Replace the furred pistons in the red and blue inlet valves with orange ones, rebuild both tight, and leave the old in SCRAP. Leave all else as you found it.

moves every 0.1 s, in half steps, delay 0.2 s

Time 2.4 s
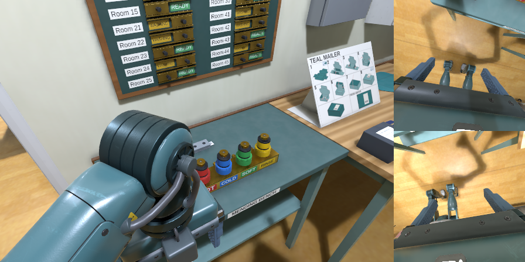C536 R585563300500600501589499546110e646524260 L487582283500600500589500545110e454546218

hold
B503499500
B510496499
B520492497
B530488496
B539484495
B547481494
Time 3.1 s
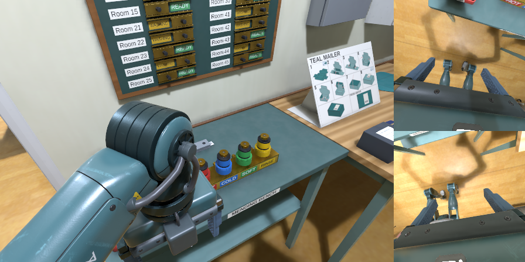C536 R585562306500600501589499545110e646524264 L487581289500600501590500545110e453546223

B554478493
B559476493
B562475493
B564474492
B564474492
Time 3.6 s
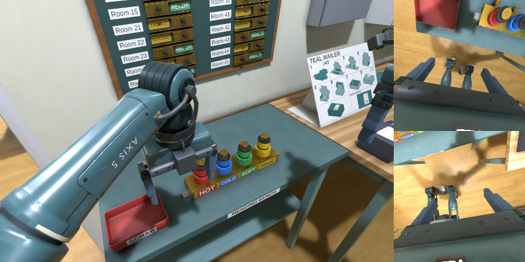C536 R585563335500600501590499543110e645524289 L487582320500600500591500543110e452546253

B563474492
B560475492
B555477493
B549480494
B541484495
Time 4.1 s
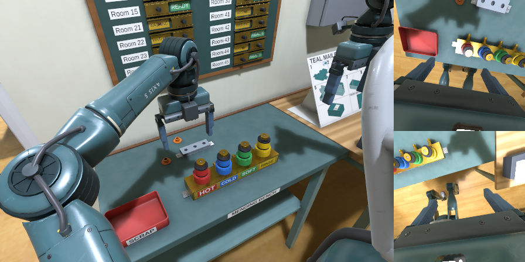C536 R587563370500600501591499541110e645524323 L488582358500600500592500540110e451546292

B533487496
B523491497
B514494498
hold
hold
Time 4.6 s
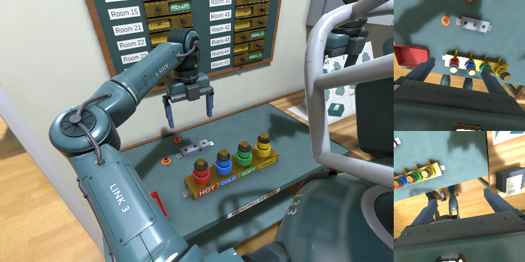C536 R588563389500600500592499539110e646524343 L489582379500600500592500538110e451546315

hold
hold
hold
hold
hold
L490502498506498502460
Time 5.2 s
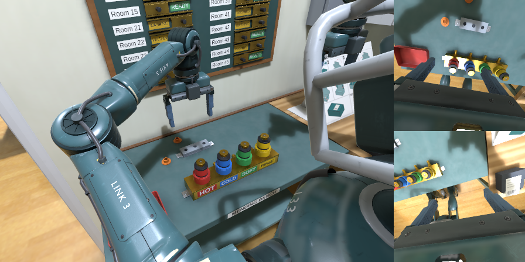C536 R588563389501600501592499539110e646524344 L489582379500600500592500538110e452546317

L474506492511498505460
L452510481513498506460
L435516471513498506460
L418520464514498505460
L410524461514498505460
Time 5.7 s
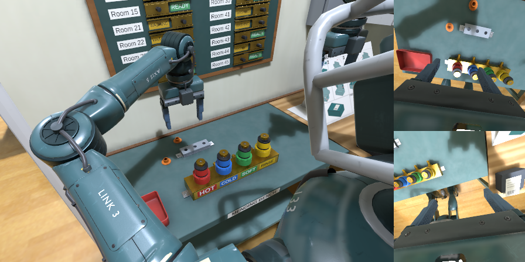C536 R588563389500600501592499539110e646524344 L482583377496600508592500540083e446547312

L407526459513498506460
L407526459513498506500
L407528459513498506500e454526416
L410530461513498506500e461526416
L418530464513496506500
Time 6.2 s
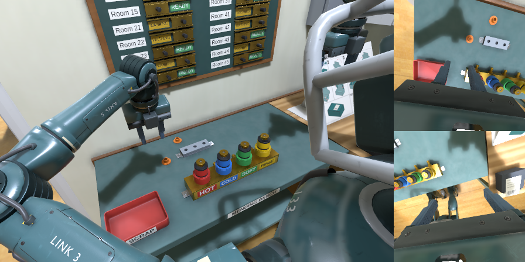C536 R588563389500600501592499539110e646524344 L458590367491598520591500541038e430553293

L430532468513496506500
L451528480514498508500
L472520490513498506500
L490512498507498505500
hold
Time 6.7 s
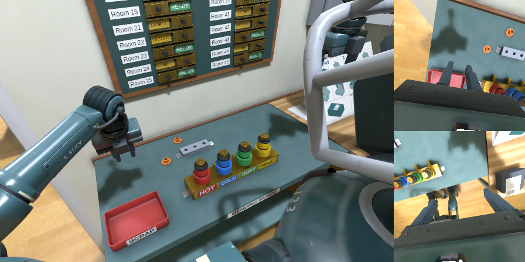C536 R588563389501600501592499539110e646524344 L440597359485593532590500543030e422561274

hold
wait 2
R503498500500502500500
R509496501502504501500
R513496502503508502500
R520494502503512502500
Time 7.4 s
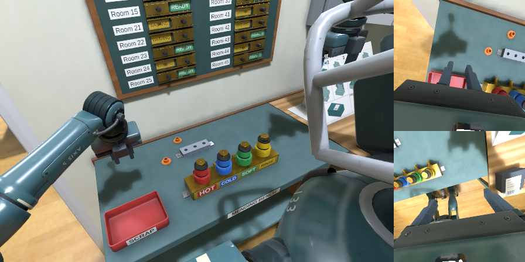C536 R588562389501600501592499539110e646524344 L440598359484593533590500544030e422562272

R526492501504516505500e519504479
R530490502505518506500e523504474
R536490501505520506500e526508474
R540490502505524506500e528512473
R543492501506526509500e532518471
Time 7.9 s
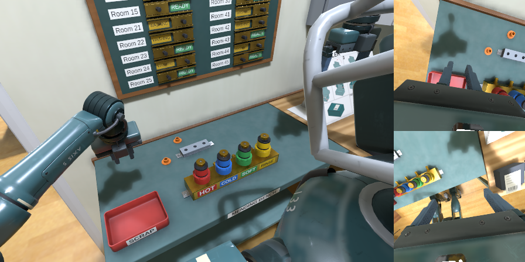C536 R594561389497600504596502528110e651525340 L440598359484593533590500544030e422562272

R544492499506528512500e536522469
R547494496505530513500e539526469
R548496497504530515500e539530469
R547500496503530517500e538534470
R544504497503532517500e537540472
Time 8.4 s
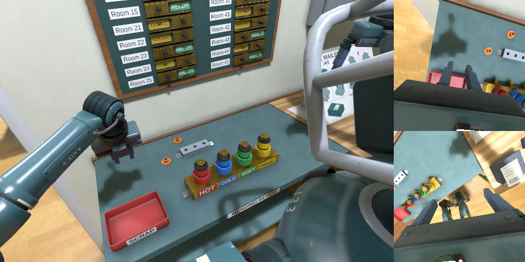C536 R605559389490599511599510504110e660530332 L440598359484593533590500544030e422562272

R541508497500532517500e534544475
R537512496499530519500e534548480
R529514496499528522500e531552483
R521516498498528523500
R514518500497526522500
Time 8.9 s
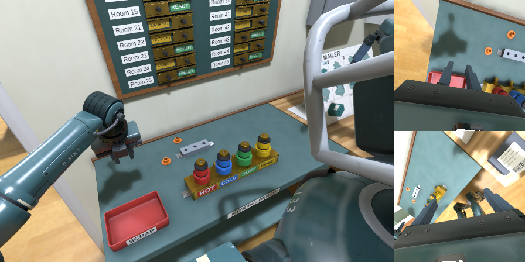C536 R617560388477596517594527477110e670541325 L440598359484593533590500544030e422562272

R506518502495524521500
R498520503494522523500e515558510
R487522505490522525500e510564524
R475528507482522526500e504566537
R464530509474522523500e496560548
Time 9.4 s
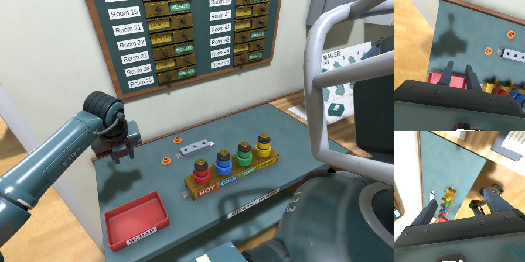C536 R619565388462590522578544456110e676557324 L440598359484593533590500544030e422562272

R453526508472520519500e489552558
R444520507472518515500e480542559
R434518503470516511500e473534567
R426518502464518506500e463524574 Le501498498
R420516500461518500500e455512578 Le502498501
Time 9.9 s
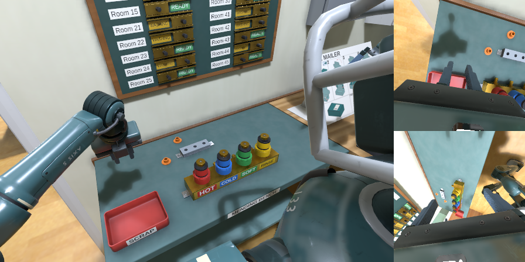C536 R609571390448585512559546433110e674571337 L440598359484593533590500544030e422562272

R419510494462520491500e447498575
R420506488467520484500e443486570
R426502487472520480500e445474561
R433498485477520477500e446466553
R438496484482522473500e442456547
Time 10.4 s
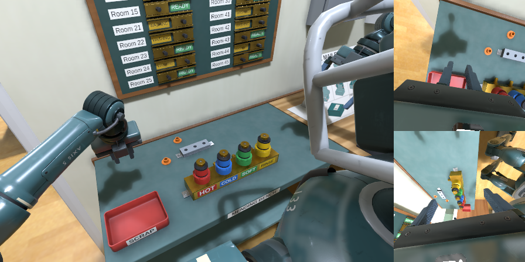C536 R588575390452587493546519413110e662573357 L440598359483593533590500544030e422562272

R447494482488524472500e446454538
R455494483493524471500e452448527
R463494486498524472500e453450521
R468492487501524474500e454452517
R474492489503524475500e460454511
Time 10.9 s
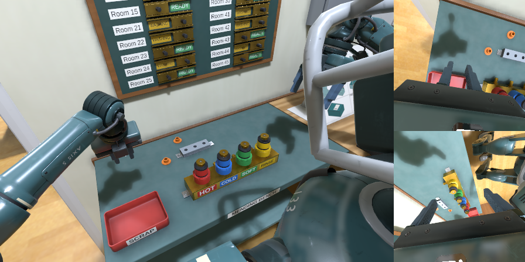C536 R574574386470595488531498405110e648562368 L440598359483593533590500544030e422562272

R480494491503522478500e468456504
R486494492505520482500e473460500
R489494495507518483500e477466498
R492494494508514486500e480472498
R493496495505510489500e484480499
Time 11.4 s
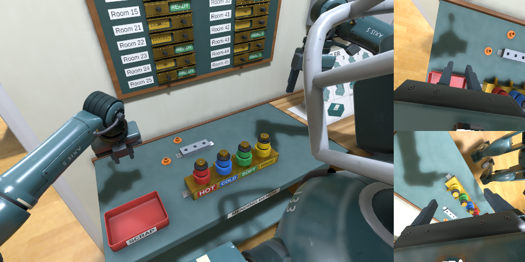C536 R566572383491600495507496400110e638550371 L440598359483593533590500544030e422562272

R497496498503508492500e488486499
hold
R499500502500502500500
hold
R500500500
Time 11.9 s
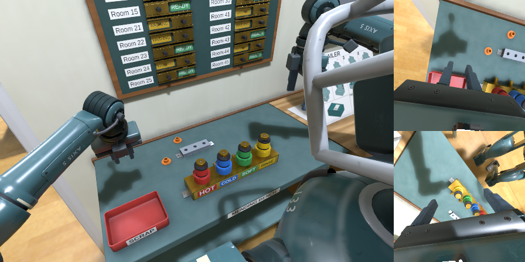C536 R565571382500600500497500400110e634545371 L440598359484593533590500544030e422562272

hold
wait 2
R488504496500516500460e497480490
R474508492500532500460e488470489
R453514484501540498460
R434522478500540500467
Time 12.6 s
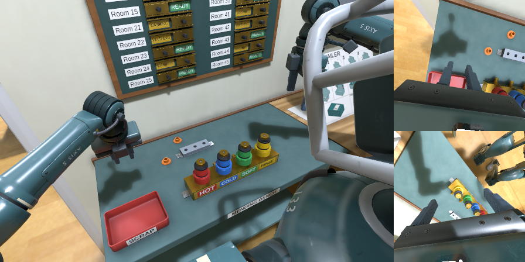C536 R564571382500600500493500400107e634544370 L440598359483593533590500544030e422562272

R416530473498540499500
R407532472498540499500
R404534469500540500500
R404534469500540500500e417480503
R406534471500542500500
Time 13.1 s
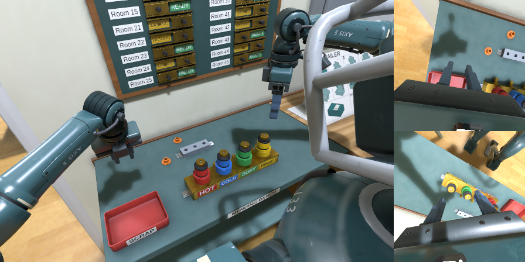C536 R546577376501600500458500409070e619538372 L440598359483593533590500544030e422562272

R404534469500540500500
R406536471500540500500
R406536471500540500500e409508495
R406538471500540500500e409512490
R409540470500540500500e411512481
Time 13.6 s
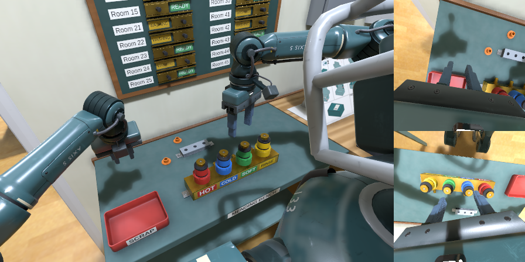C536 R521586368501600500428501431065e596534372 L440598359483593533590500544030e422562272

R416542473500540500500
R428538477499540502500
R452532486500540500500
R472524490500538500500
R488512496500524500500
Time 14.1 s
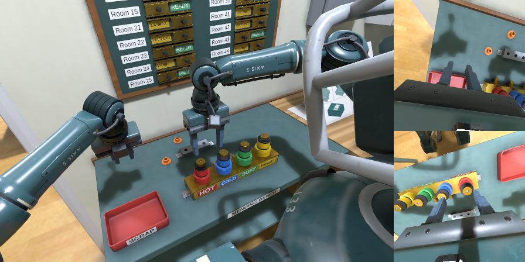C536 R498597361501600500408501461065e573538367 L440598359484593533590500544030e422562272

hold
hold
hold
hold
R499512502500516500500
R498526503500532500500
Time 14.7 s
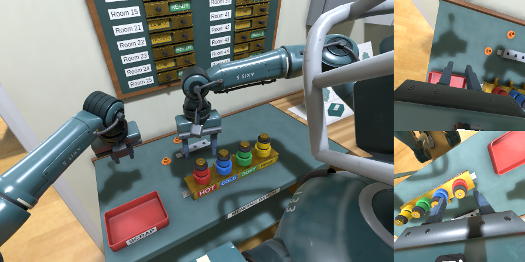C536 R494600360501600500402501478065e569539366 L440598359484593533590500544030e422562272

R498552503500540500500
R497572505500540500500
R497582505500540500500
R499580502500540500500
R500562500500540500500
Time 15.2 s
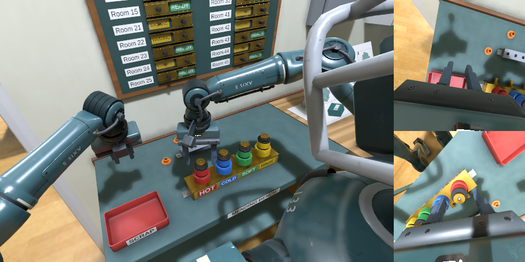C536 R494610361500600500400500504065e568541366 L440598359484593533590500544030e422562272

R500538500501538498500
R500516500501524498500
hold
hold
R500500500500500500480
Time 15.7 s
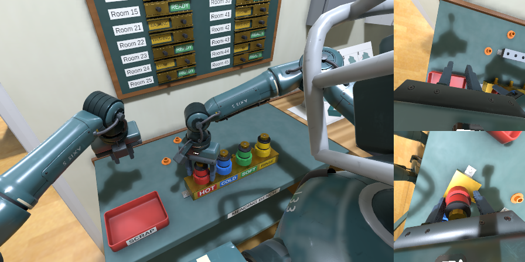C536 R494624361500600500407500536065e565545367 L440598359484593533590500544030e422562272

hold
hold
hold
hold
hold
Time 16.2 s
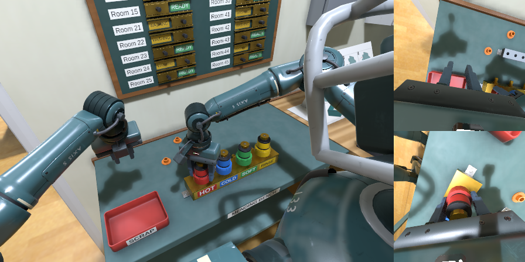C536 R494624361501600500407501536053e565545367 L440598359483593533590500544030e422562272

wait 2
R497500500500484503500
R497500500500468503500
R499500502500462503500
R500500500500462503500
R500500500500462503500
R500500500499456504500
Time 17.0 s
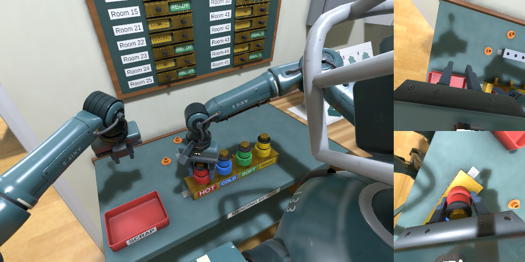C536 R494624361501600500402501520053e565546368 L440598359484593533590500544030e422562272

R500500500499432504500
R500500500499404504500
R500500500499390504500e511516512
R500500500498388506500
R500500500498388506500
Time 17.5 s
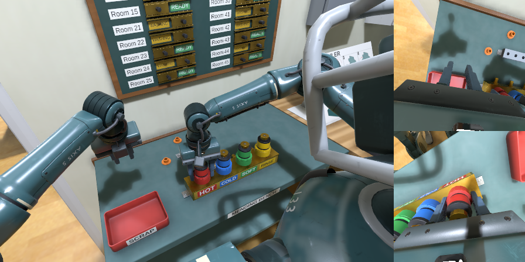C536 R494624361501600501406502465053e566549370 L440598359484593533590500544030e422562272

R502500501497386505500
R502500501497386505500
R502500501497388505500
R502500501495388504500
R502500501496386502500e509516509
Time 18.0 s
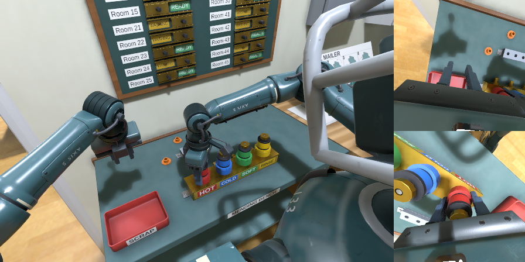C536 R494623361501600502481502402053e567554372 L440598359484593533590500544030e422562272

R502500501497386500500
R502500501497388500500
R502500501499388502500
R502500501499386502500
R503500502499386502500
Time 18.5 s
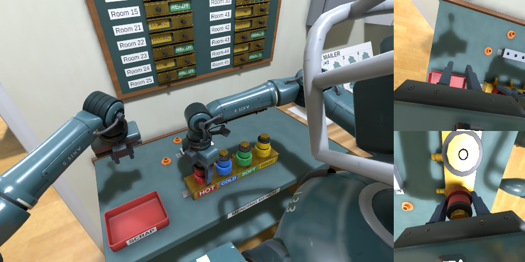C536 R494623361500600501567501426053e568559374 L440598359484593533590500544030e422562272

R502500501499388502500
R502500501500388503500e505508503
R502500501499386504500
R502500501499386504500
R502500501499386504500
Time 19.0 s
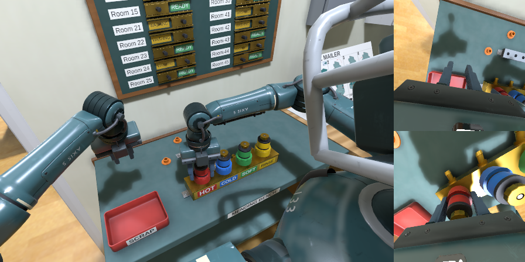C536 R494623361501600500598499518053e567563374 L440598359484593533590500544030e422562272

R502500501498386506500
R502500501497394505510
R502500501498430503508
R502500501496478502500
R500500500497540500500
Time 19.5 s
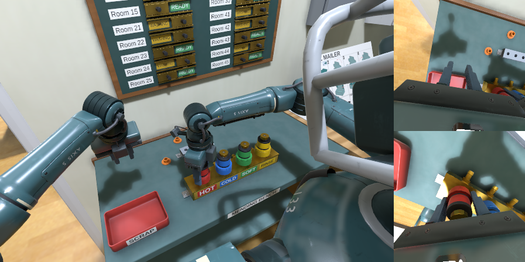C536 R494623361501600501527498596056e568566375 L440598359484593533590500544030e422562272

R498500499498588499500e501486498
R498500499500610497500
R498498499501614498500
R501500498500616497500
R501500498498616499500
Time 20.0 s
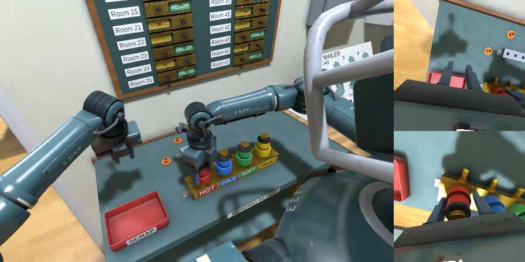C536 R494623361501600500562500579061e568564375 L440598359484593533590500544030e422562272

R500500500498616499500
R500500500500616497500
R500500500500616497500
R500500500501616498500
R500500500501616498500e499480494
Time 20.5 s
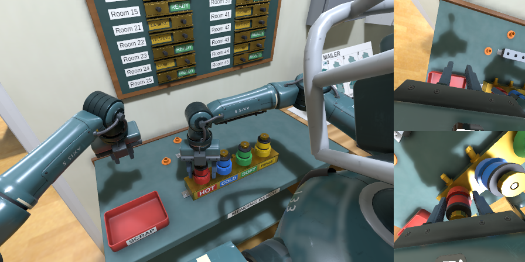C536 R494623361500600499599500486061e568562375 L440598359484593533590500544030e422562272

R500500500500616497500
R498500499498616499500
R500498500498616499500
R500500500500614497500
R500500500500614497500
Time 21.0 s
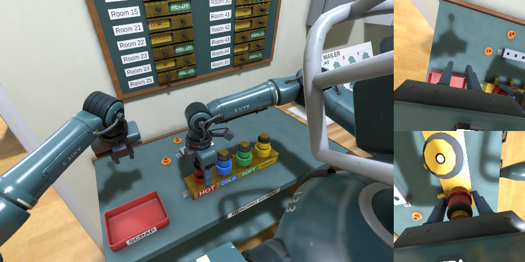C536 R494623361500600500537500407061e568557373 L440598359484593533590500544030e422562272

R500500500500616497500e497476490
R500500500500616497500
R500500500500616497500
R498500499501616498500
R500500500501614498500
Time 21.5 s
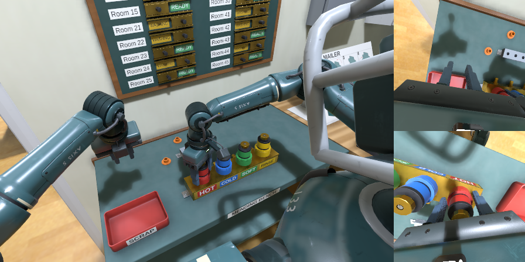C536 R494623361500600500446500416061e567552371 L440598359484593533590500544030e422562272

R500500500500614497500
R500500500498616499500
R500500500498608499484
R500500500498568499500
hold
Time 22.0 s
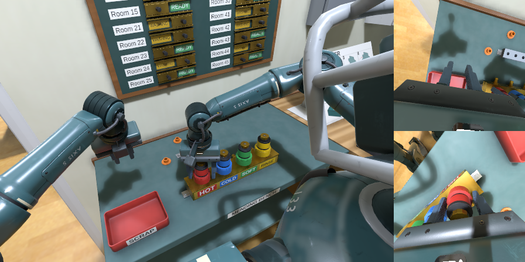C536 R494623361500600500400500504061e566546368 L440598359484593533590500544030e422562272

R501500498501502498500
hold
R500500500500498500500
hold
hold
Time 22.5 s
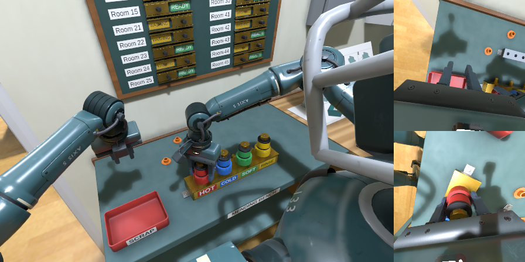C536 R494623361500600500410500543053e566545367 L440598359484593533590500544030e422562272

hold
R501500498500452500500e502506504
R500498500500406503500
R500498500500386503500
R500498500500386503500
R500498500499386504500
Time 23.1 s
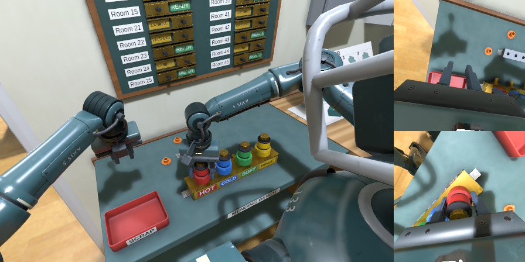C536 R494623361500600500401500512053e566546368 L440598359484593533590500544030e422562272

R500498500499384504500
R502498501498384506500
R502498501498386506500e511516512
R503498500498386506500
R503498500497384505500
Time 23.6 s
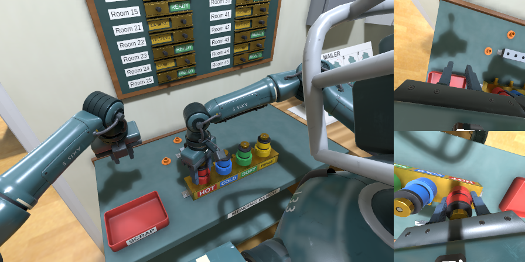C536 R494623361501600501448502414053e566553371 L439598359484593533590500544030e422562272

R503498500495384504500
R503498500496384502500
R502498501496386502500
R503498502496386502500e505514506
R503498502497386500500
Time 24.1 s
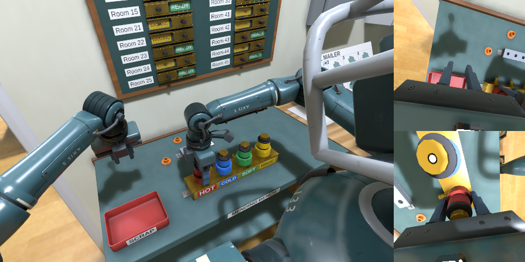C536 R494623361500600501548501412053e568557373 L440598359484593533590500544030e422562272

R503498502499386502500
R503498502499386502500
R503498502500384503500
R503498502500384503500
R503498502500386503500
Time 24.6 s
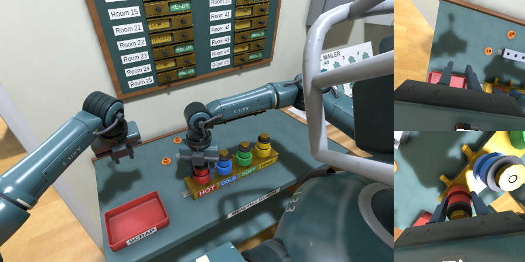C536 R494623361501600500600499497053e568562374 L439598359484593533590500544030e422562272

R502498504499386504500e505504503
R500498503499384504500
R500498503498384506500
R500498503498392506510
R502498501497430505508
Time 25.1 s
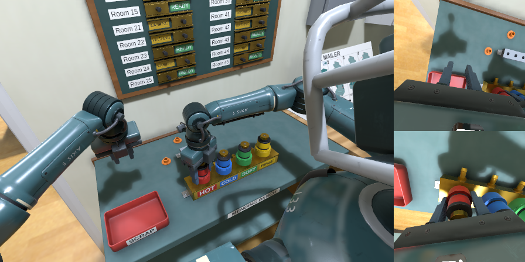C536 R494623361502600501553498585053e567564375 L440598359484593533590500544030e422562272

R502500501498478503500
R500502500497538500500
R498500499498588499500
R500498500498612499500
R500500500500616500500
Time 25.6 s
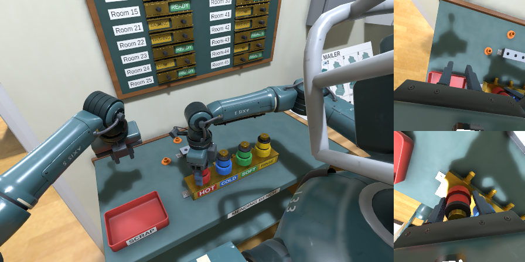C536 R494623361501600500534500594061e568566375 L440598359484593533590500544030e422562272

R500500500500616497500
R500500500500616497500e498484496
R498500499500614497500
R500500500498614499500
R501500498498616499500
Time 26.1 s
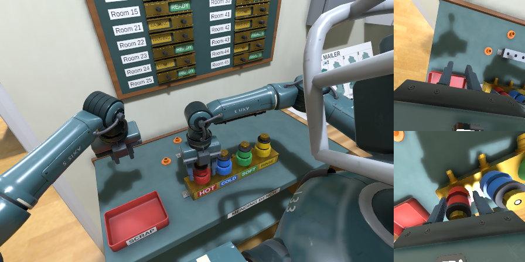C536 R494623361501600500598499518061e568563375 L440598359484593533590500544030e422562272

R500500500500616497500
R498500499500616497500
R498500499500616497500
R500500500500616497500e497478493
R500500500501616498500
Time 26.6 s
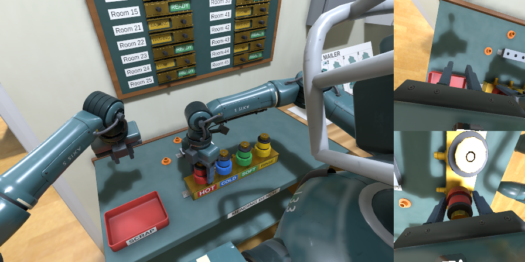C536 R494623361500600499565499424061e568560374 L440598359484593533590500544030e422562272

R500498500501616498500
R500500500498614499500
R502500501498614499500
R500500500500616497500
R500500500500616497500
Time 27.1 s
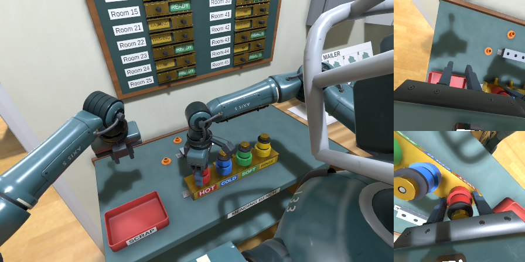C536 R494623361499600500467499406061e568555373 L440598359484593533590500544030e422562272

R498500499500616497500
R500500500500616497500
R500500500500616497500e494472484
R500500500500616497500
R500500500500608497484
